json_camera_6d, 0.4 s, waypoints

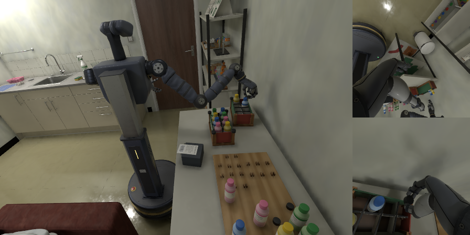R 505 -149 1159, 13 83 54, 89 14 -43, 20, tips 16 28 124, 24 63 125, 6 63 125, -10 42 56, -22 42 51. L -170 -324 1657, 93 1 -38, -17 -87 -46, 96, tips 15 12 123, 21 -106 124, 4 -106 125, -13 -107 122, -28 -104 102. Base. Camera 1572, -13 -83 -54
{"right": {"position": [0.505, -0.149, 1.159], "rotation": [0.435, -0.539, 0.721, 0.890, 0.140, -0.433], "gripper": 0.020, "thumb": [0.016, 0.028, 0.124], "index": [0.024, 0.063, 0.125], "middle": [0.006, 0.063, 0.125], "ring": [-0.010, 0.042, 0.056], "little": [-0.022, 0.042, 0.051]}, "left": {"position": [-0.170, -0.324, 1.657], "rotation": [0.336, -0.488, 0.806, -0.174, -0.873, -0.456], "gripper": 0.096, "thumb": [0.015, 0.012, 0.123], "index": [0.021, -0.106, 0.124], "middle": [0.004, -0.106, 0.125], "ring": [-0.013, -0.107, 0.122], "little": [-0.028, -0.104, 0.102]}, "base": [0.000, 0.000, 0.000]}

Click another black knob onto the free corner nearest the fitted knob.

{"right": {"position": [0.546, -0.206, 1.260], "rotation": [0.733, -0.446, 0.514, 0.668, 0.327, -0.668], "gripper": 0.006, "thumb": [0.016, 0.041, 0.120], "index": [0.023, 0.056, 0.123], "middle": [0.006, 0.057, 0.123], "ring": [-0.011, 0.043, 0.056], "little": [-0.022, 0.042, 0.051]}, "left": {"position": [-0.170, -0.324, 1.657], "rotation": [0.337, -0.488, 0.806, -0.175, -0.873, -0.455], "gripper": 0.096, "thumb": [0.015, 0.012, 0.123], "index": [0.021, -0.106, 0.124], "middle": [0.004, -0.106, 0.125], "ring": [-0.013, -0.107, 0.122], "little": [-0.028, -0.104, 0.102]}, "base": [0.000, 0.000, 0.000]}
